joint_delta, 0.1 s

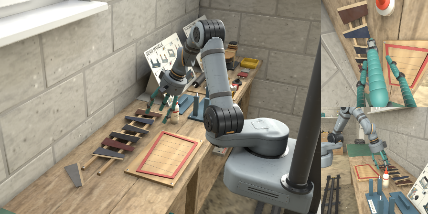R joints -31 79 28 108 21 39 -30, 540 -176 101, 37 2 -93, -74 -60 -31, 81. Torso joints 723. Base. Camera -41 1135 855, 36 -82 -45, -91 -41 3

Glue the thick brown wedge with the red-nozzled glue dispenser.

R468669467581679532213500 B500500500
